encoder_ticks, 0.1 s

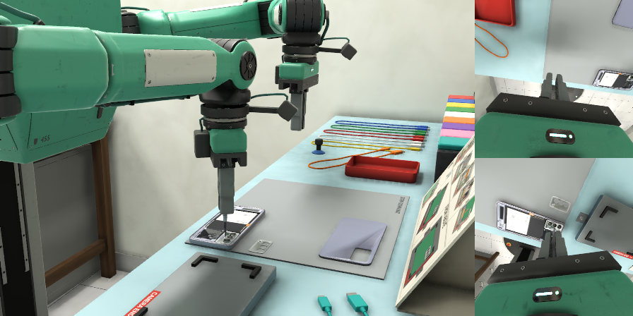R joints 92 35 -94 115 -90 87 -132, 501 -105 63, 1 0 -100, 52 -86 0, 8. L joints 101 47 -94 114 98 -91 66, 520 199 132, -1 0 -100, -1 -100 0, 8. Torso joints 526. Base. Camera 807 -787 337, -38 89 -26, 92 39 0
3095,2450,978,3352,1021,3033,548,8,3196,2583,975,3342,3167,1017,2797,8,526,0,0,2048

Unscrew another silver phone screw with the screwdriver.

3096,2450,970,3354,1021,3024,225,0,3200,2582,977,3339,3172,1013,2796,9,522,0,0,2048
